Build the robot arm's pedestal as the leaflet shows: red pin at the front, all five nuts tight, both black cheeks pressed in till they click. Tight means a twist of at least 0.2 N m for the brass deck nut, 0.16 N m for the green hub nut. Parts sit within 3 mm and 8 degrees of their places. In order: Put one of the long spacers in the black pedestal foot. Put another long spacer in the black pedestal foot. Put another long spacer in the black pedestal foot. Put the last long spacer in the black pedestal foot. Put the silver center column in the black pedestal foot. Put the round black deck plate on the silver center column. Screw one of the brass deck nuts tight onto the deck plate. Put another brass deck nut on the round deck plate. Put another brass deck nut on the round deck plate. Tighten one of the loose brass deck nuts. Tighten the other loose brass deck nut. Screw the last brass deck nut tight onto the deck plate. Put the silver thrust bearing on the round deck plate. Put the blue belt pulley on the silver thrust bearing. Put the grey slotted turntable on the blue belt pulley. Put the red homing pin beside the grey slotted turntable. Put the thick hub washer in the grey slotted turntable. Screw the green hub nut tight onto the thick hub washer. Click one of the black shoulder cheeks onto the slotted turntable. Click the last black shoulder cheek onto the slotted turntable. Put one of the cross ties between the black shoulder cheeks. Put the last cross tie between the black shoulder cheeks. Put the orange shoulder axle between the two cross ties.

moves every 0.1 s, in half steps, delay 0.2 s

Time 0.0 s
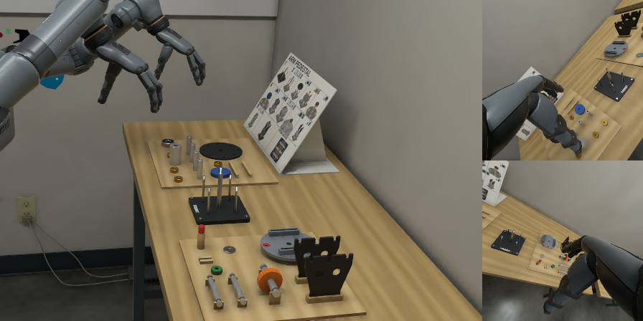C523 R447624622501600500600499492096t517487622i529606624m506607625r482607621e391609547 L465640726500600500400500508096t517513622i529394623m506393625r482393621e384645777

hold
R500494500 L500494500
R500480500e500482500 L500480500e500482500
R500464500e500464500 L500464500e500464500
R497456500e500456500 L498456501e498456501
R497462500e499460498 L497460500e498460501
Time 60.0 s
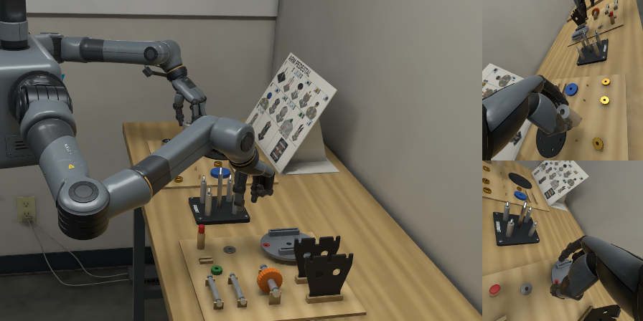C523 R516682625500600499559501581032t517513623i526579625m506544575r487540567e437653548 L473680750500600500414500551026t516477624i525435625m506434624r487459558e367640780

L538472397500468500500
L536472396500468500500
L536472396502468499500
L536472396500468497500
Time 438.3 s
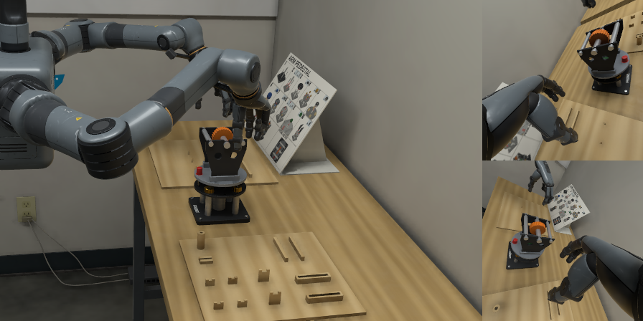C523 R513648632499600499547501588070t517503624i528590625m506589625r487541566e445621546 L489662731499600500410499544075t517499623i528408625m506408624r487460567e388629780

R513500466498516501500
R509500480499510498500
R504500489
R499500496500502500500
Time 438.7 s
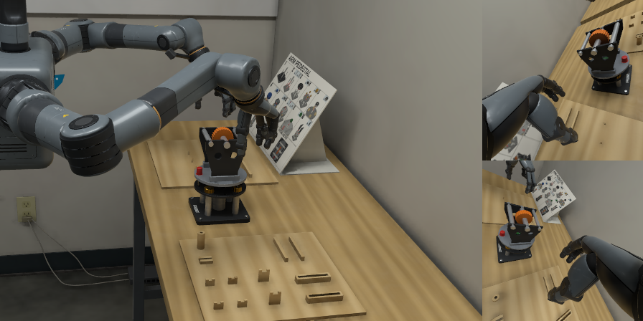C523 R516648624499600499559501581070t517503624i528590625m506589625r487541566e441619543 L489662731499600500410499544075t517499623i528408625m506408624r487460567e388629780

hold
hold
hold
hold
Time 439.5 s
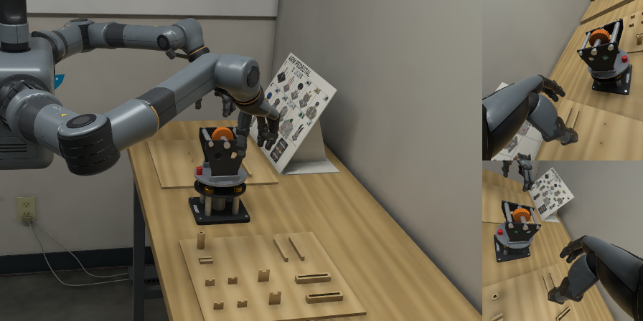C523 R516648624499600499560501580070t517503624i528590625m506589625r487541566e441619543 L489662731499600500410499544075t517499623i528408625m506408624r487460567e388629780

hold
hold
hold
hold
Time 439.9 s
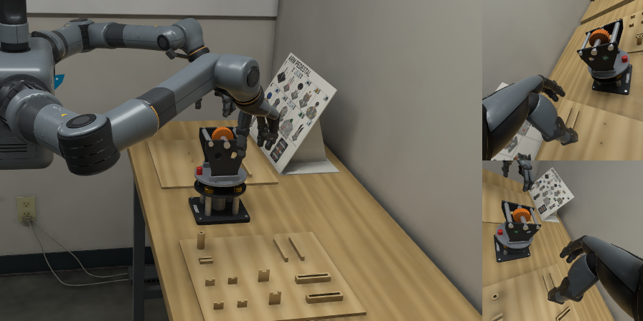C523 R516648624499600499560501580070t517503624i528590625m506589625r487541566e441619543 L489662731499600500410499544075t517499623i528408625m506408624r487460567e388629780

done
